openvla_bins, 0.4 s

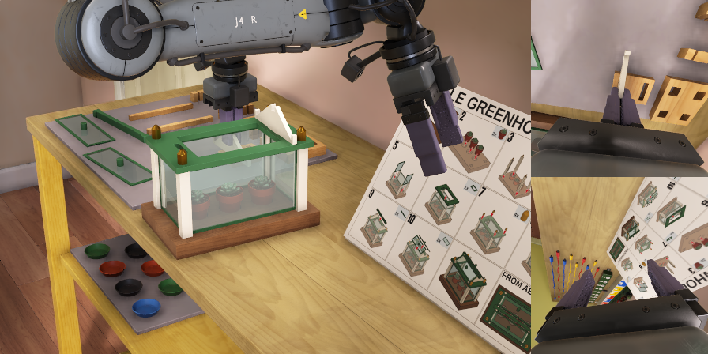R 228 -35 1098, 35 90 25, 39 -39 84, 94. L -67 -78 1673, 1 91 42, 85 -22 47, 7. Base. Camera 688, 0 -91 -42

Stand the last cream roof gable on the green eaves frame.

128 128 128 128 128 128 255 128 117 123 129 127 128 1 128 128 128
